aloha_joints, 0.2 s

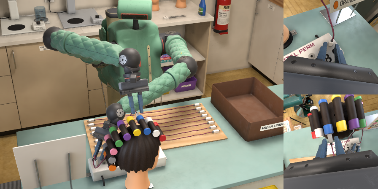R joints -44 140 53 76 -73 71 34, 958 -390 347, 46 -5 -88, -10 -99 0, 23. L joints 102 -16 -102 60 80 -38 37, 863 -534 88, 48 -59 -64, -78 -63 0, 23. Torso joints 511. Base. Camera 2145 -910 1210, -78 35 -52, 41 91 0
[1.782, -0.274, -1.774, 1.040, 1.389, -0.671, 0.646, 0.21, -0.767, 2.447, 0.931, 1.330, -1.267, 1.245, 0.600, 0.21, 0.511, 0.000, 0.000, 0.000]

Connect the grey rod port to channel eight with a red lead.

[1.819, -0.231, -1.756, 1.119, 1.464, -0.770, 0.559, 0.21, -0.723, 2.415, 0.942, 1.381, -1.275, 1.283, 0.628, 0.21, 0.510, 0.000, 0.000, 0.000]
